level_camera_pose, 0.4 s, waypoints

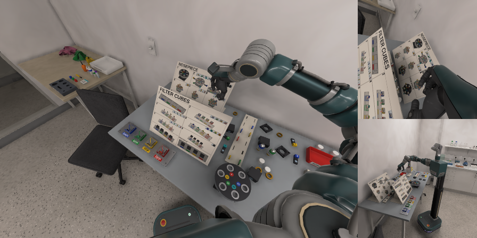R 158 346 416, -2 100 -1, -19 0 98, 19, tips 16 23 106, 17 71 108, 6 43 74, -10 40 66, -22 39 60. Base. Head -14 51. Camera 679, 0 78 63, 100 0 0
R539587354498600499481500598019t500500500i500500500m500500500r500500500l500500500 B500500500 E500500

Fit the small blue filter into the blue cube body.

R578587363499600500503500600019i500501500
